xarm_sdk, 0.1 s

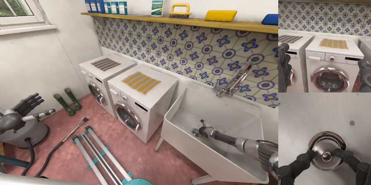R 572 -521 31, 37 9 -93, 23 -97 0, 35, tips 0 -27 145, 23 100 132, 0 26 147, -23 100 132. L 393 511 554, 88 -47 -7, -47 -88 -3, 126, tips 0 76 145, 23 -74 147, 0 -74 147, -23 -74 147. Base. Camera 133 7 920, 73 6 -68, 8 -100 0
right.set_servo_cartesian([571.8, -521.0, 31.0, 180.0, -22.3, 13.5])
right.set_gripper_position(237)
right.move_thumb(0.0, -27.2, 145.0)
right.move_index(23.0, 99.9, 131.6)
right.move_middle(0.0, 25.6, 146.9)
right.move_ring(-23.0, 99.9, 131.6)
left.set_servo_cartesian([393.2, 511.3, 554.4, -159.8, -85.7, -48.3])
left.set_gripper_position(850)
left.move_thumb(0.0, 75.8, 144.9)
left.move_index(23.0, -74.1, 146.5)
left.move_middle(0.0, -74.1, 146.5)
left.move_ring(-23.0, -74.1, 146.5)
base.move(0.0, 0.0, 0.0)

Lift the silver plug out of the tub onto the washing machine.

right.set_servo_cartesian([567.1, -524.4, 31.0, 180.0, -22.3, 13.5])
right.set_gripper_position(245)
right.move_thumb(0.0, -28.0, 145.4)
right.move_index(23.0, 104.2, 128.4)
right.move_middle(0.0, 26.1, 147.0)
right.move_ring(-23.0, 104.2, 128.4)
left.set_servo_cartesian([393.1, 511.3, 554.4, -159.7, -85.7, -48.4])
